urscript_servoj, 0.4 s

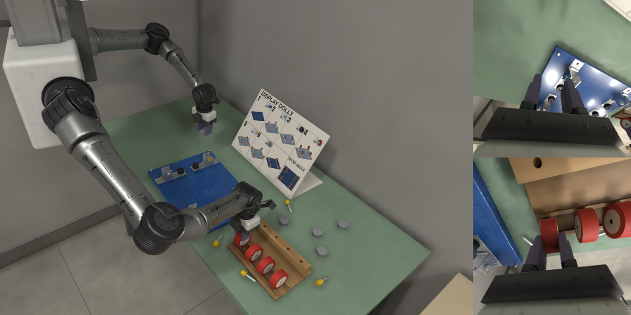R joints 38 59 -59 90 65 -75 11, 476 -423 86, 0 0 -100, 28 -96 0, 24. L joints 81 26 -110 93 80 -67 -82, 509 100 149, 0 0 -100, 46 -89 0, 36. Torso joints 482. Base. Camera 114 -1117 1052, 32 70 -63, 93 -37 6
servoj([0.6665, 1.0225, -1.0370, 1.5635, 1.1310, -1.3031, 0.1943]) # right
rq_move(190) # right
servoj([1.4122, 0.4523, -1.9162, 1.6299, 1.3911, -1.1695, -1.4249]) # left
rq_move(157) # left
set_torso([0.482])
set_base([0.000, 0.000, 0.0000])

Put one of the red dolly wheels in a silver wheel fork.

servoj([0.7485, 1.0401, -1.1251, 1.8454, 1.1178, -1.4086, -0.0927]) # right
rq_move(255) # right
servoj([1.4134, 0.4531, -1.9160, 1.6306, 1.3917, -1.1704, -1.4253]) # left
